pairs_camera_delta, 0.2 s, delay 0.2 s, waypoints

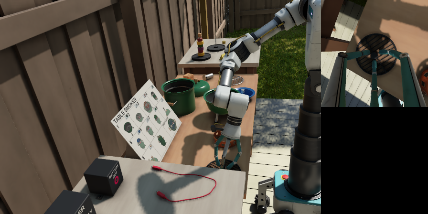R 271 258 1210, -15 94 29, 40 -21 89, 33, tips 0 -23 200, 20 12 200, -20 11 200. Base. Camera 1578, -14 -87 -47

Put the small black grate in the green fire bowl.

position x=+0 y=+0 z=+1 rotation rx=+0.0 ry=+0.6 rz=+0.6 grip=-14 thumb thumb_x=+0 thumb_y=+7 thumb_z=-1 index index_x=-6 index_y=-3 index_z=-1 middle middle_x=+9 middle_y=-5 middle_z=-1 | base forward=+0 left=+1 turn_left=+0.0
